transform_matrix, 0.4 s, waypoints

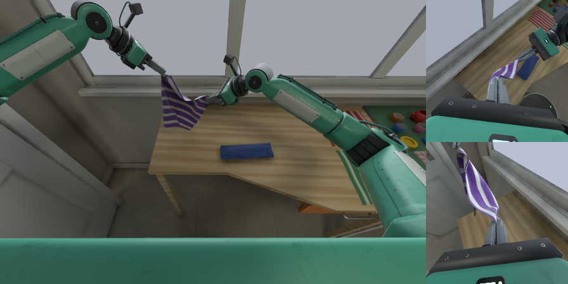R 666 11 976, 30 73 -61, 92 -38 0, 2. L 671 174 1090, 33 -52 -79, -84 -54 0, 2. Base. Head 0 52. Camera 131 1 1394, 61 0 -79, 0 -100 0
right matrix: 0.231 0.924 0.304 0.666 0.566 -0.382 0.731 0.011 0.792 0.003 -0.611 0.976; gripper: 0.002
left matrix: 0.424 -0.843 0.332 0.671 -0.661 -0.539 -0.523 0.174 0.619 0.002 -0.785 1.090; gripper: 0.002
base: 0.000 0.000 0.000
head: -0.002 0.907

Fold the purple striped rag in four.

right matrix: 0.175 0.952 0.253 0.684 0.694 -0.301 0.654 0.011 0.698 0.061 -0.713 0.987
left matrix: 0.319 -0.908 0.271 0.687 -0.736 -0.418 -0.533 0.189 0.597 -0.029 -0.801 1.070; gripper: 0.000
